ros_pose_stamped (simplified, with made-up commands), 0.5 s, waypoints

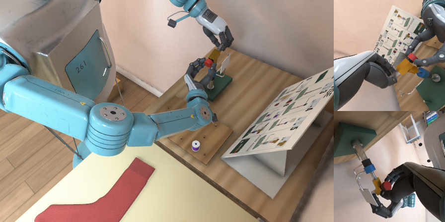R 514 147 958, 36 89 28, -87 43 -24, 27, tips 17 25 124, 24 67 126, 7 67 125. L 545 220 990, 33 21 -92, -87 44 -21, 12, tips 16 -32 124, 24 -59 125, 7 -58 125. Base. Camera 607 -470 1507, -24 56 -79, 95 31 -7
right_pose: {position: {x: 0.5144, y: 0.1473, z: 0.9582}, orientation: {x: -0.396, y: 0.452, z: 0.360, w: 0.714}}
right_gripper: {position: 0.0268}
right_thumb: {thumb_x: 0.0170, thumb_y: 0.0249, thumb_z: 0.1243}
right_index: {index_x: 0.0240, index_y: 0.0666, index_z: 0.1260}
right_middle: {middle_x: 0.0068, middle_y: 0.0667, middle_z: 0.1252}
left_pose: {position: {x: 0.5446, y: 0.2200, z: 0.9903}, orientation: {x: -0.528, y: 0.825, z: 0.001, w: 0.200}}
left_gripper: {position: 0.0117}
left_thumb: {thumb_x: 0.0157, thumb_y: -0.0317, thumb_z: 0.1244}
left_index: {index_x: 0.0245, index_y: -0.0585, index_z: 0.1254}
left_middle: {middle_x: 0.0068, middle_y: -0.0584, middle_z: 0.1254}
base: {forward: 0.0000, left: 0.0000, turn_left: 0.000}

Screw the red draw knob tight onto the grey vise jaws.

right_pose: {position: {x: 0.5143, y: 0.1469, z: 0.9564}, orientation: {x: -0.584, y: 0.152, z: -0.100, w: 0.791}}
right_gripper: {position: 0.0307}
right_thumb: {thumb_x: 0.0159, thumb_y: 0.0235, thumb_z: 0.1243}
right_index: {index_x: 0.0240, index_y: 0.0686, index_z: 0.1250}
right_middle: {middle_x: 0.0069, middle_y: 0.0692, middle_z: 0.1254}
left_pose: {position: {x: 0.5446, y: 0.2196, z: 0.9894}, orientation: {x: -0.528, y: 0.826, z: 0.000, w: 0.199}}
left_gripper: {position: 0.0000}
left_thumb: {thumb_x: 0.0197, thumb_y: -0.0497, thumb_z: 0.1184}
left_index: {index_x: 0.0215, index_y: -0.0479, index_z: 0.1218}
left_middle: {middle_x: 0.0056, middle_y: -0.0504, middle_z: 0.1217}
base: {forward: 0.0001, left: 0.0000, turn_left: 0.000}
